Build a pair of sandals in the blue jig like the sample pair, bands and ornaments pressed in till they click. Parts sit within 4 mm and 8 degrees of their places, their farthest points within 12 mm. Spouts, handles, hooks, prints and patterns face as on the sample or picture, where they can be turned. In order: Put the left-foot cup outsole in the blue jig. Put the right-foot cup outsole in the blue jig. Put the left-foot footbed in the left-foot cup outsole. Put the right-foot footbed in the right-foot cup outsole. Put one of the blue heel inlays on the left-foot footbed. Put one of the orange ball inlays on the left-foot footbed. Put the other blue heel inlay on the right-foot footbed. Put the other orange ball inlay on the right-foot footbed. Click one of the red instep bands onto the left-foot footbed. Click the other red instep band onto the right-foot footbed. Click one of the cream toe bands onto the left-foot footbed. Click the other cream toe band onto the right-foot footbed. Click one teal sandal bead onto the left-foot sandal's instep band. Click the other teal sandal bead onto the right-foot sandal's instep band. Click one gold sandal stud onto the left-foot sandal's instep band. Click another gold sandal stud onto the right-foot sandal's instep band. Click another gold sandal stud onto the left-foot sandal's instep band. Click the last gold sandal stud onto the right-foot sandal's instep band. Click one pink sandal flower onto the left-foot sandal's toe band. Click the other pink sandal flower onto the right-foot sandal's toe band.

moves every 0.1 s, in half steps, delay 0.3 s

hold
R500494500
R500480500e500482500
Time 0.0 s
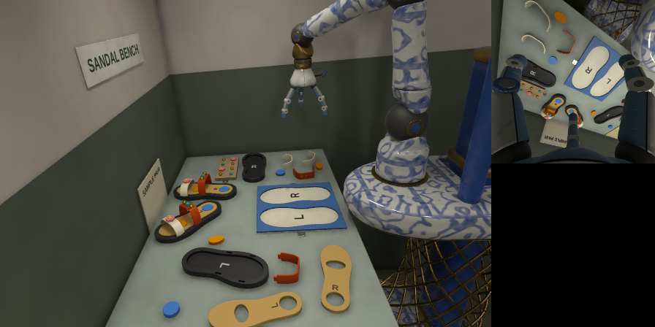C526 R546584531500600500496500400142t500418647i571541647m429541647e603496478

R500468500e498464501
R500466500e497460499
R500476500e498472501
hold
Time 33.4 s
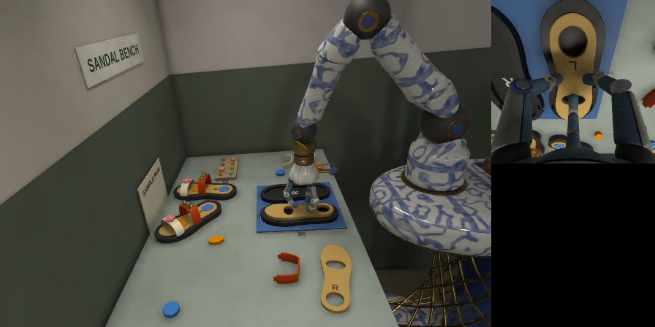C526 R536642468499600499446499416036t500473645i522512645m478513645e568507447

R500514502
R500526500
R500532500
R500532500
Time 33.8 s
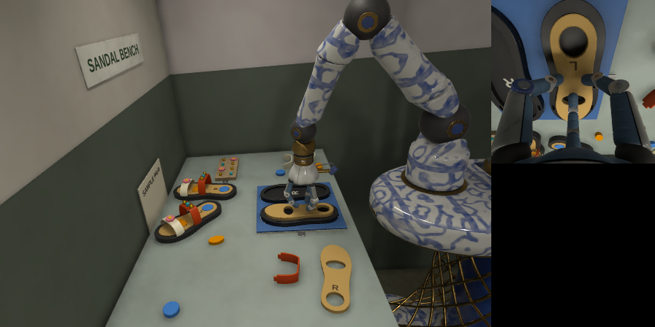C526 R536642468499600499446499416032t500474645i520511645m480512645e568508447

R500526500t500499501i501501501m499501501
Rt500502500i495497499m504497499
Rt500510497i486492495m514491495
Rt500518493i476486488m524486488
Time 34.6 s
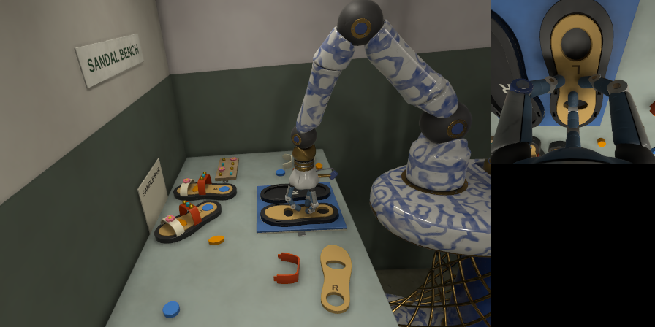C526 R536646469500600500446500416023t500477643i515509642m484509643e565511448

R498504502500500500500t500473511i518512509m481512509
R500506502t500474509i519512508m481513508
Rt500476507i517511506m483511506
Rt500482504i515509505m486509504
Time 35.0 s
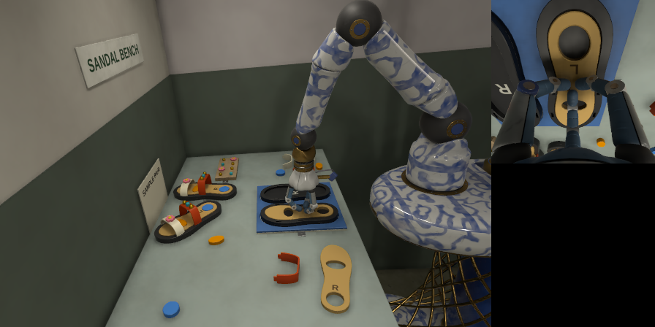C526 R536647468499600500446499416012t500485640i512506640m488506640e564511449

Rt500486503i514508504m488508504
R502524502t500489501
R504538501500500498500t500499500m490505503
R504550499499500496500t500507499m490504503
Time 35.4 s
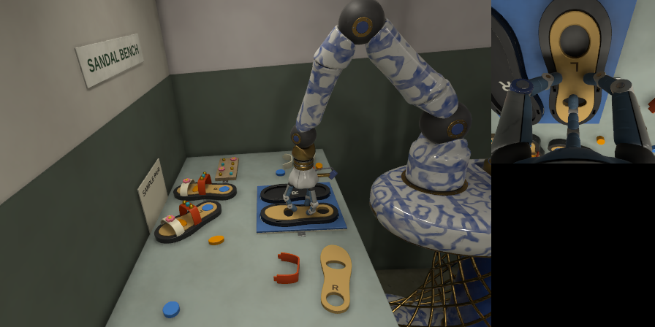C526 R536645468499600500446500416039t500472646i523514646m476514646e566510448

R504550497t500509500i511505505
R496502501500500500500t500510500m491502505
Rt500511499i511503506m491501505
Rt500505499m496499502
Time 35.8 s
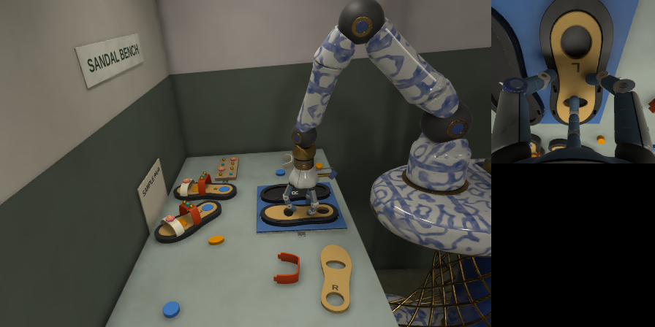C526 R536646469498600500446499416050t500462647i525516645m474518645e565510449

Rt500501499i505501502m507496498
Rt500499500i504500502m509495497
R500508500t500497500i505501501m506498497
R500502500i504500501
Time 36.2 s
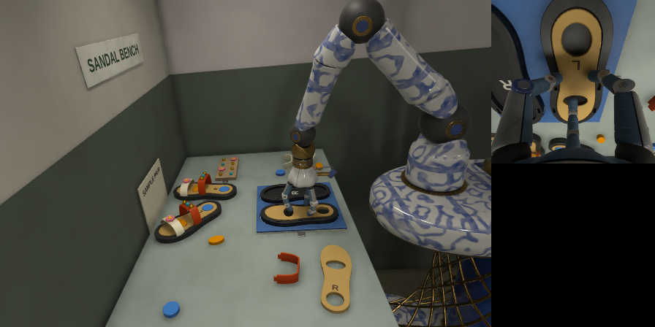C526 R535645469499600499446498416051t500473647i529518648m466519650e566509449

R501492494502506500500t500496500i506501501m498501499
R506478471502522500500t500491500i511504500m493504500
R510470444502540500500t500486500i509506498m488507500
R512478424500554500500t500484500i508506498m486508500
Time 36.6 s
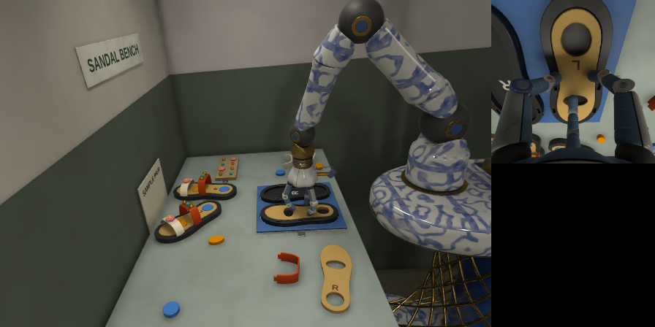C526 R535645469499600499446498416046t500471646i529517648m474515647e566509449

R512492414500562500500i504504498
R512500412500566500500
R512504410500568500500
R512504410498568500500e522508422
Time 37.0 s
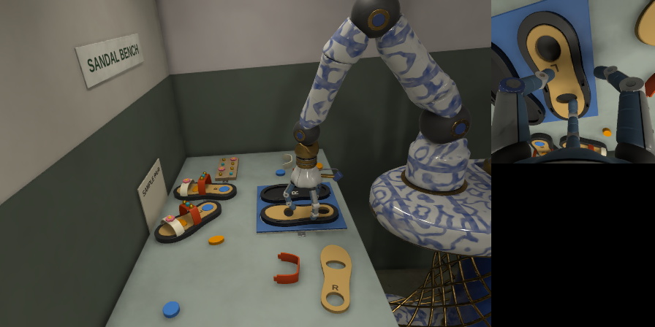C526 R537640458499600500425499433071t500457647i540522648m464521647e571506439

R514504409498566498500
R514502409498566498500
R512504412500566500500
R512504412500566500500
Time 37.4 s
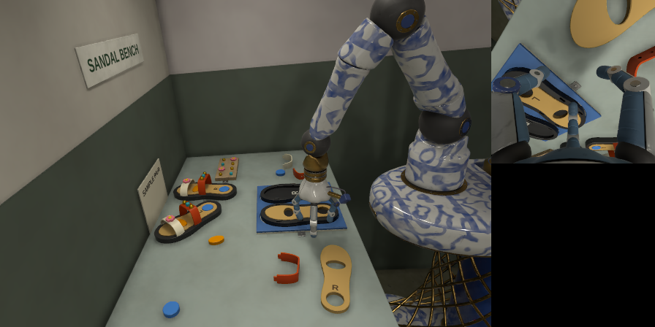C526 R540640439499600500403499478081t500451646i542524647m458524646e576506422

R512504410498566500500
R512506410498566500500
R513514415498562500500
R509524432500550500500
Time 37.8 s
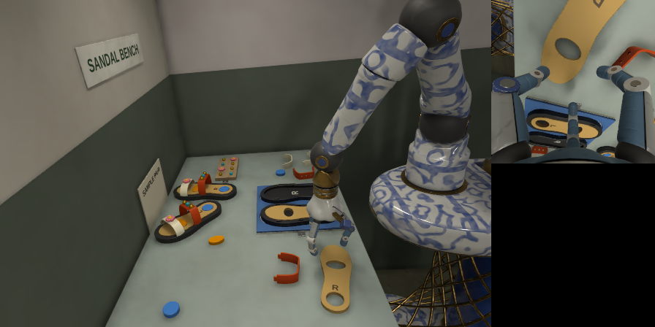C526 R543641419500600500404500527081t500451646i542524646m458524646e584509406

R506526455500534500500e513530460
R503516479498516500500e505516479
Re499504496
hold
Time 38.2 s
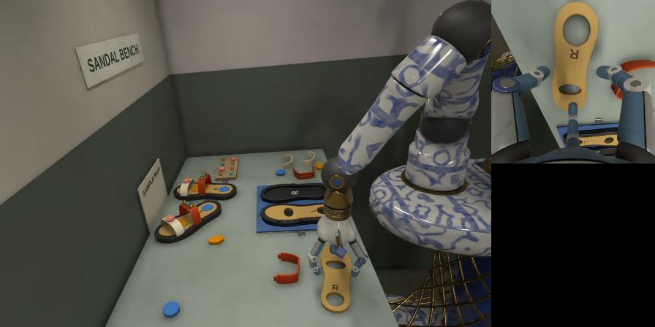C526 R546644401501600500425501566081t500451646i542524646m458524646e591515393

R500500500500500500500
hold
hold
R498504502
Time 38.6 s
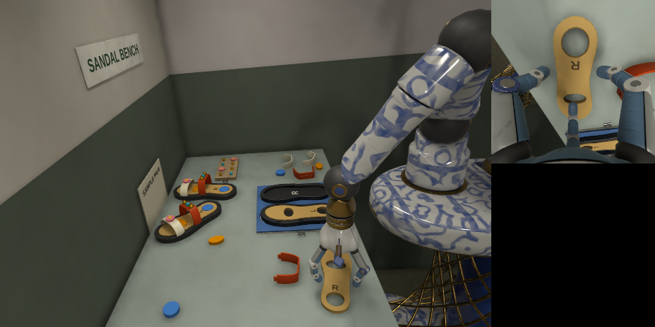C526 R546646399501600499430501571081t500451646i542524646m458524646e592517390

R498510500
R498520500
R500526500t500502500i498499500m502499500
R500522502t500504500i495497500m505497500
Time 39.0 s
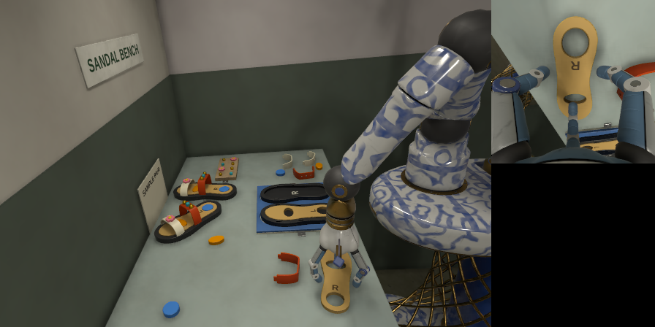C526 R546647399501600499430501571081t500451646i542524646m458524646e592518390

R500512500t500502500i498499500m502499500
Rt500505500i494497500m506497500
Rt500499500i501501500m499501500
R500500500t500502500i498499500m502499500
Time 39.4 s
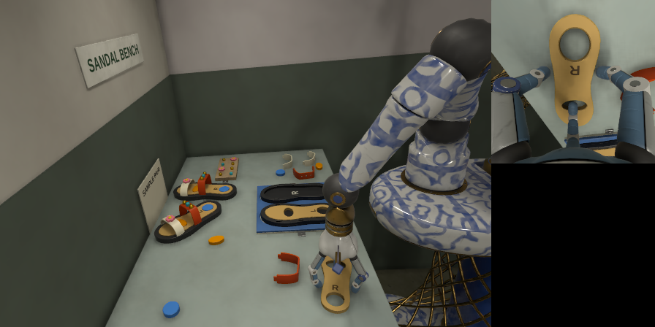C526 R546651399501600500430501571080t500452646i542524646m459524646e589521389

Rt500505500i496498500m501500500
Rt500505500m501500500
Rt500501500i499500500
Rt500504499i494495499m508495499
Rt500510498i487491497m514491497
Rt500514497i482489495m518489495
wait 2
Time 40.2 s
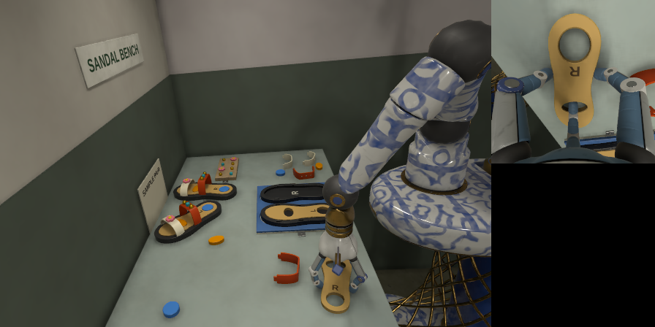C526 R546652398501600499430501571070t500457647i537522647m463522646e588521389

R500494500m515491496
R499484504500498500500
R498466518500492500500
R497452537500482500500
R496458557500472500500
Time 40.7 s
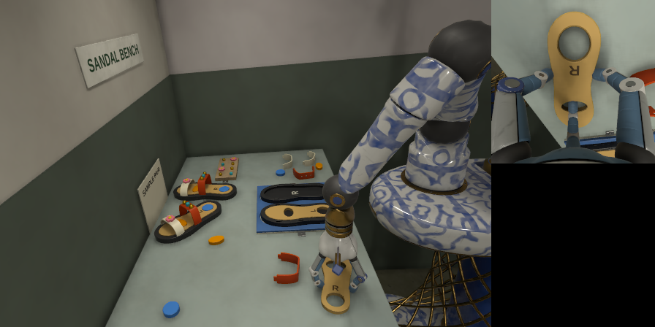C526 R546652398501600499430501571066t500458646i536521646m465520646e588521389

R496474571500466500500
R495486577500462500500
R495492577502462500500
R495494577502462500500e470490545
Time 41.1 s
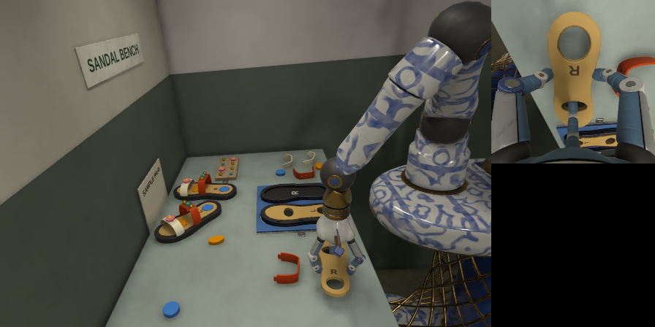C526 R545644404500600499423501564066t500458646i535521646m465520646e589513396

R495496577502462500500e470492547
R495496577500462500500i485489496e469490553
R495496577500460500500
R495496577502460500500
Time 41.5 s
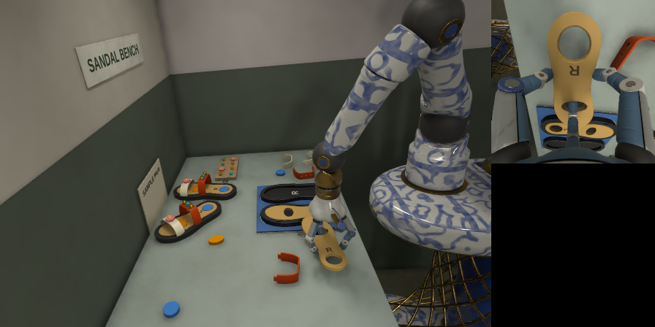C526 R544641423500600499407500537066t500458646i535521646m465520646e583509408

R495496577502462500500
R495498577500462500500
R495496577500462500500
R495496577502462500500
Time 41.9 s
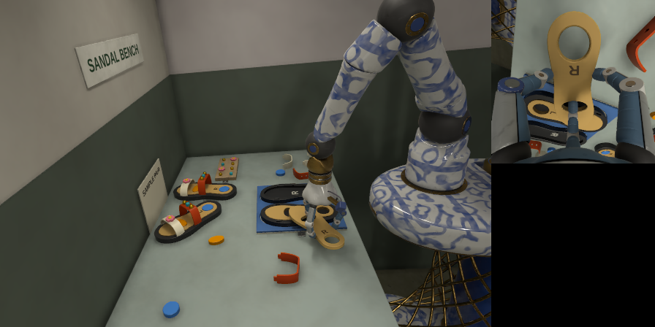C526 R542640440500600499400500508066t500458646i536520646m465520646e576507420

R494496575502462500500e486502546
R495496577502460500500e486504548
R495496577500462500500e489504550
R494496575500462502500e491504552
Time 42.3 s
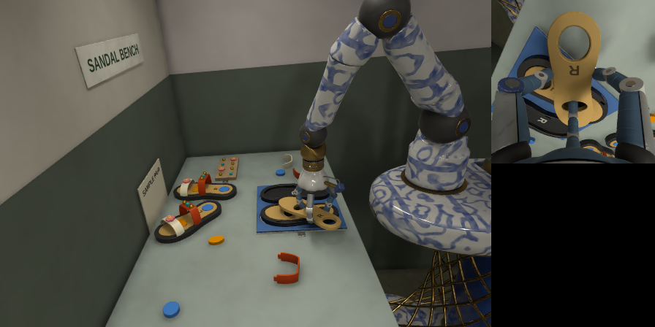C526 R541640457500600499402500479066t500458646i536520646m465520646e572506433

R495496577502462502500
R495496577502462500500
R493496578500462500500
R492498576500462500500
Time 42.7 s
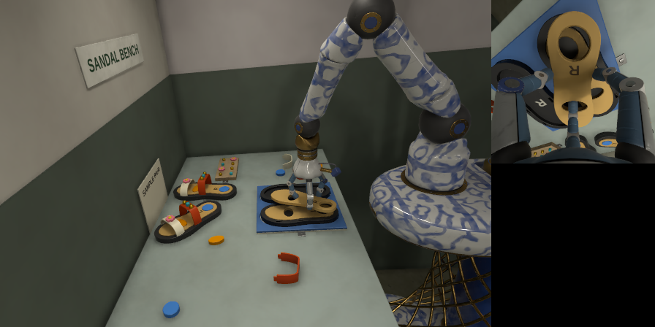C526 R539639473500600499412499452066t500458646i536520646m465520646e569507445

R494504575502462502500
R495516565502466502500
R495522553500474502500
R498516531500486500500
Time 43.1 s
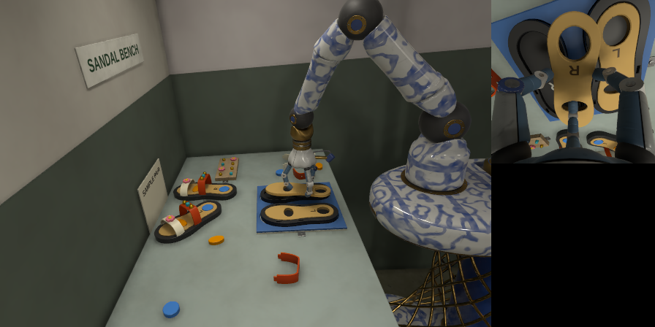C526 R538639491500600499430499429066t500458646i536520646m465520646e568509457

hold
hold
hold
R500508498502502502500
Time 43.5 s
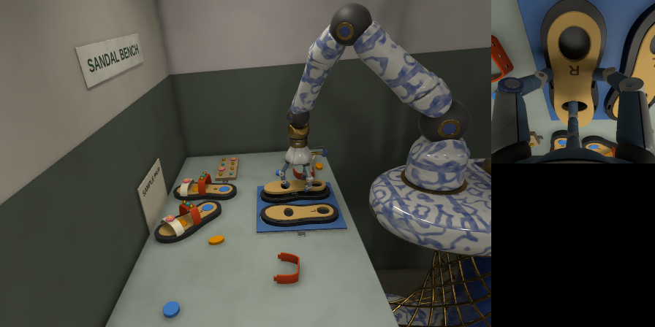C526 R537642502500600499445499416066t500458646i536520646m465520646e566513466

R501516496
R502514498502500502500
R500510500500500502500
hold
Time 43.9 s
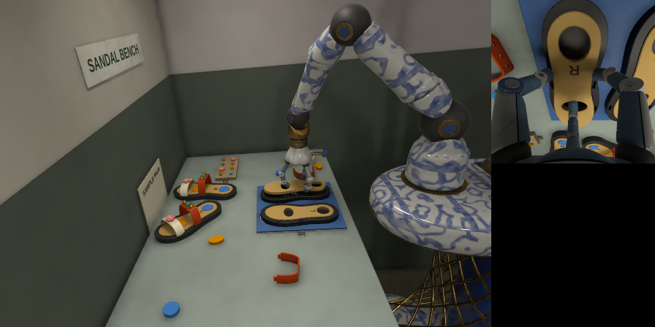C526 R537643502499600500445499417066t500458646i536520646m465520646e565513466

hold
Rt500510498i488492497m511493497
Rt500504499i496497499m504498499
Rt500499500i501500500m499500500
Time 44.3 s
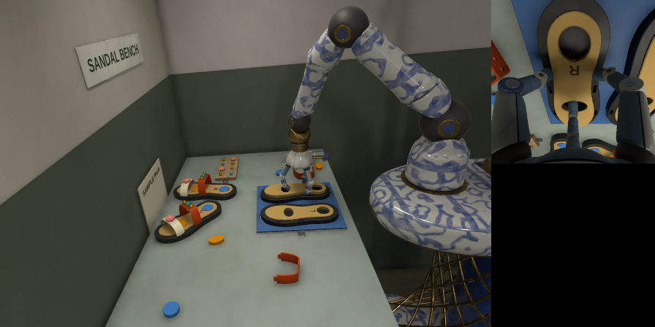C526 R537645501498600500445499417066t500458646i536520646m465520646e565514467

Rt500499500i501501500m499501500
Rt500499500i501501500m499501500
Rt500498500i502501500m498501500
Rt500496500i504502500m497502500
hold
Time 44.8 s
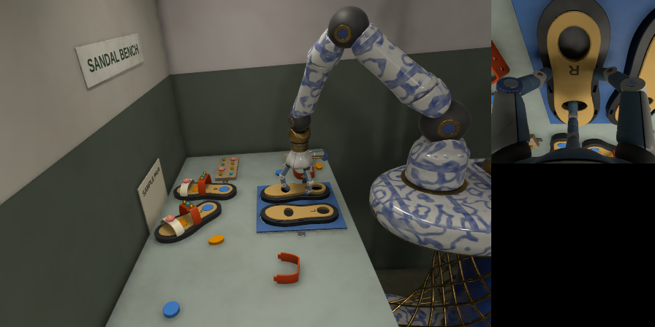C526 R537645501498600500445499417070t500456647i537521646m464521646e565514467

Rt500498500i504502500m498501500
hold
R500498500
R500484500i500500501e504492485
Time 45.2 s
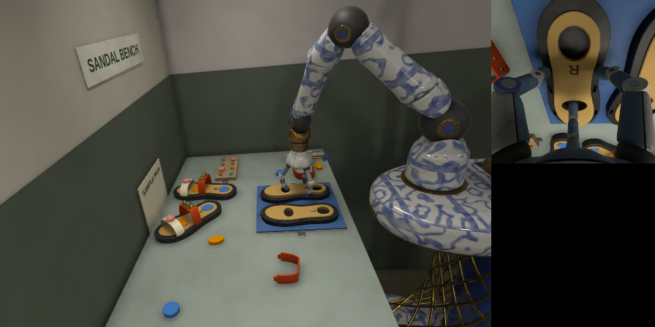C526 R537645501498600500445499417077t500452646i541523646m461523646e565514467

R500470500t500503500i497499500m502499500
R500478500t500508500i492496500m507496500
R502492500t500512500i489494500m510494500
Rt500512500i490494500m510494500
R500500498t500512500i490494500m510494500
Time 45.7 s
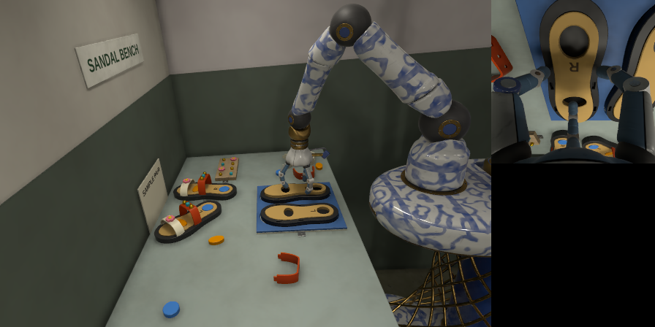C526 R537643501498600500445499417078t500452646i542524647m461523646e566512465

Rt500503499i496498499m503498499
Rt500510497i486492496m513493496
Rt500503500i497498500m502499500
R500500500t500504499i495497499m505497499
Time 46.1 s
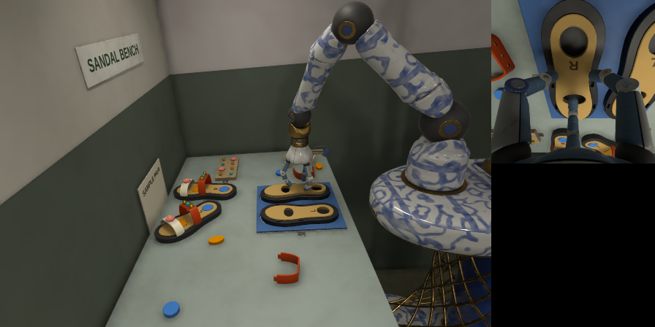C526 R537641501498600500445499417051t500467647i530517647m472516646e566512465

R500500500500500498500t500512496i486492494m514492494
R500500498t500501500i498499500m501499500
Rt500506499i492496498m507496498
R500502498t500492503i509506504m490506504
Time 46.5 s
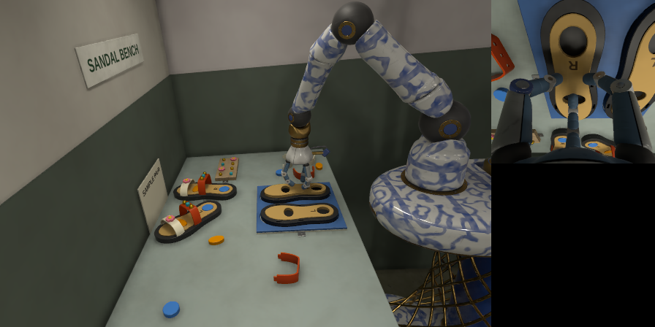C526 R537641501498600500445499417036t500473645i523513645m478513645e566512465

R500510500m492505503
R500518500
R500522500t500498501
R500522502
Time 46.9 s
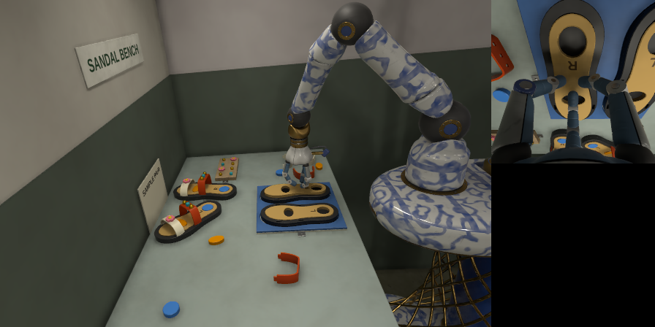C526 R537642501499600500445500417023t500478644i516509644m484509643e566512464

R500524500m498501501
R500526500t500499501i501500501
R500526500
Rt500502500i498498500m503498500
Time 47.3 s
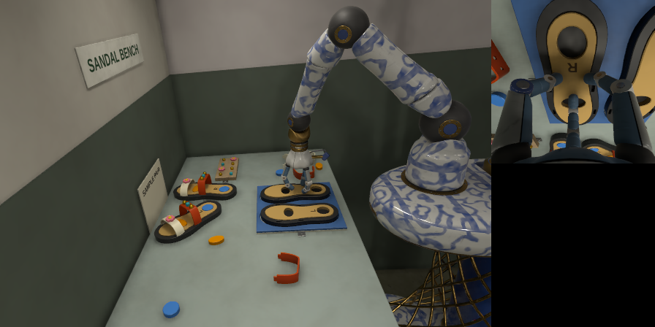C526 R537645501499600500445500417038t500473646i523514646m477514646e564514466

Rt500507498i491494497m510494497
Rt500513496i484490494m517490493
R498522498t500513495i484490493m516490492
R495504495t500508498i491495496m508494496
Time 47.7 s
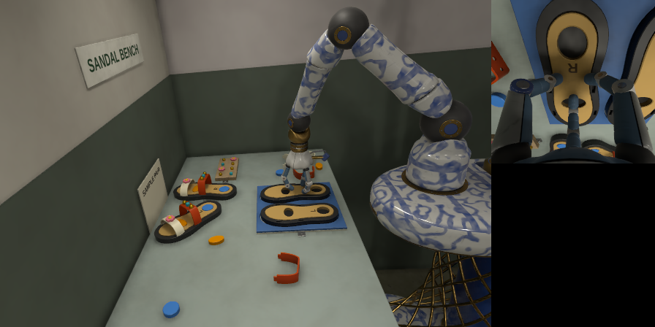C526 R537645501499600501445500417038t500473646i523514645m477514645e564514466

R497486494t500487507i514508507m485508507
R500490500t500482508i517509508
R500502502t500488504
hold
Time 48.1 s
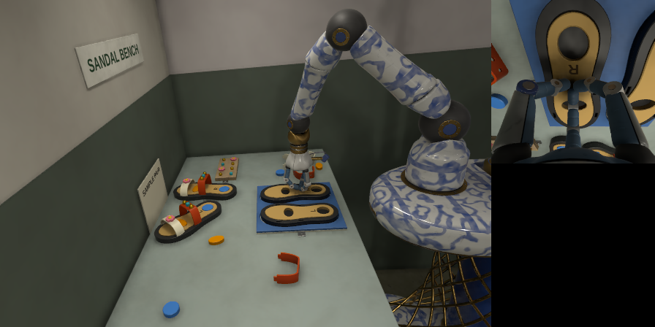C526 R537647501500600501445501417004t500486640i508505639m493504638e563515466

R500500500i504503501
Rt500497501i504503501m496502501
Rt500499501i504503502
Ri503502501m497502500
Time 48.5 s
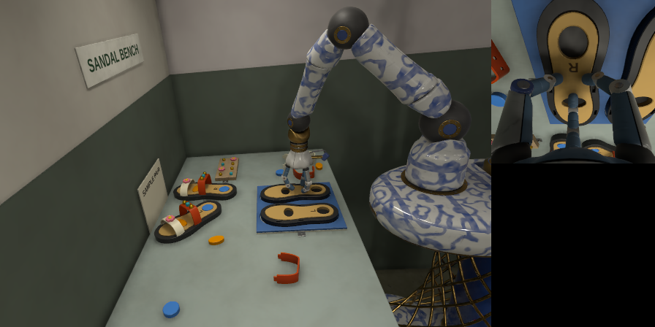C526 R537645501499600500445500417035t500473646i522512646m478513646e564514466

Ri503502501
Rm499500500
R500498498t500501500m501499500
R500498498500500498500
R500508500
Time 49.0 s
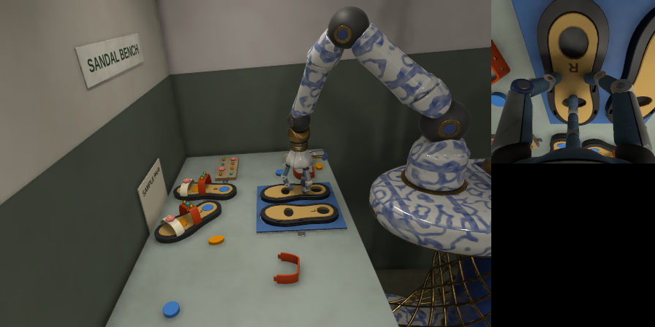C526 R537645501499600500445500417041t500472647i524514646m475515646e564514466

R498516500i499499500
R500524500i498499500
R500530500t500499500
Ri497498501
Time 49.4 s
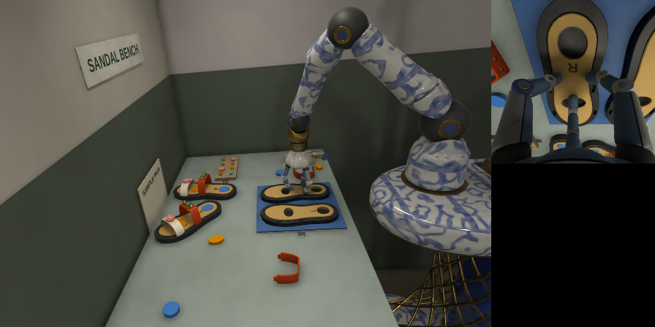C526 R537645501500600500445500417041t500472647i526515646m476514646e564514466

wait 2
R500510500t500497501i498499502m499501502
R499492504500502500500t500495501i500500502m496503502
R492474529502510500500t500494501
R484462557502518500500t500498500i502501500m497502500
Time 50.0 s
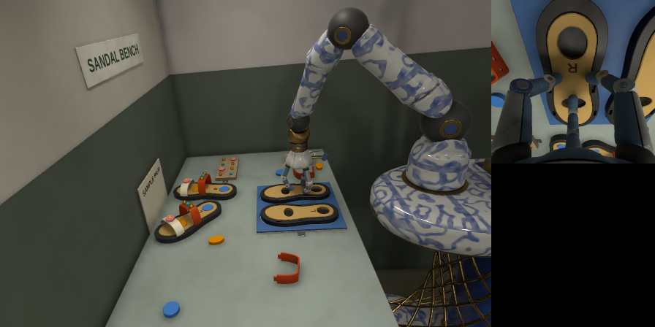C526 R537645501500600500445500417042t500472646i526515646m475514646e563515466

R477472582500526502500
R473490597500530502500m500500499e479536535
R471500601500532500500
R470502601500534500500
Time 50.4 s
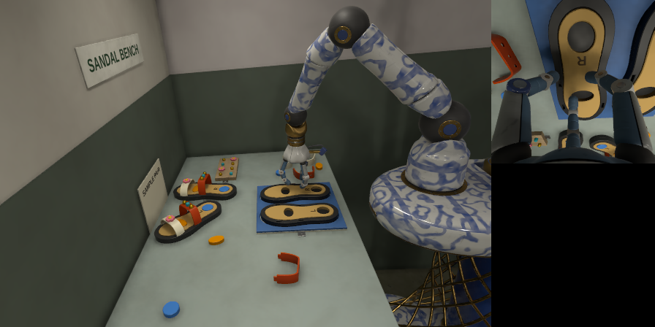C526 R536642505500600500440500420047t500467647i526515647m472516647e564514466

R471506601500534502500
R473510595502530502500
R478520576502524502500
R485528553500518502500
